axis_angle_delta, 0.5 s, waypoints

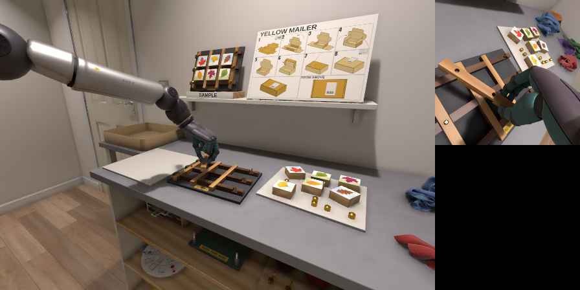R 703 -65 909, 1 1 -100, 65 -76 0, 11, tips 15 35 125, 24 61 125, 6 61 126, -10 42 56, -22 41 51. Base. Camera 260 -519 1153, 71 64 -30, 66 -75 -1

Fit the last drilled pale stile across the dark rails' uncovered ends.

position: 3.0 -12.6 -0.6; rotation: 0.01 -0.01 -1.00 26.3; gripper: 0.0; thumb: 0.1 1.5 -0.5; index: -0.1 -0.6 -0.2; middle: 0.0 -0.8 -0.3; ring: 0.0 0.0 0.0; little: 0.1 -0.1 0.1
